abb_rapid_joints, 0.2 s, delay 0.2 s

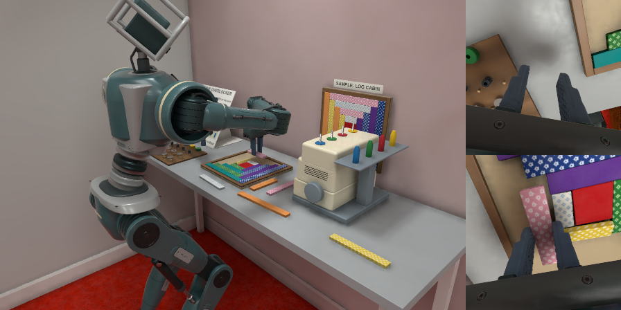R joints 76 11 -85 76 76 -89 -25, 498 -9 62, 0 0 -100, -100 1 0, 23. L joints 94 52 -105 126 -96 79 41, 356 186 92, 0 0 -100, -54 -84 0, 34. Torso joints 318. Base. Camera -467 -1073 610, 57 73 -36, 78 -63 -3
T_ROB_R: MoveAbsJ [76.4,11.2,-85.4,75.8,76.3,-88.6,-25.3], vmax, fine, tool0;
T_ROB_R: g_MoveTo 23.3;
T_ROB_L: MoveAbsJ [93.5,52.5,-105.1,125.9,-95.6,78.5,40.9], vmax, fine, tool0;
T_ROB_L: g_MoveTo 34.4;
Set_torso [318.3];
Set_base [0.0,0.0,0.0];

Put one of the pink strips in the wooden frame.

T_ROB_R: MoveAbsJ [74.0,10.1,-86.3,72.6,74.8,-86.3,-26.6], vmax, fine, tool0;
T_ROB_R: g_MoveTo 0.0;
Set_base [0.0,-0.3,0.0];
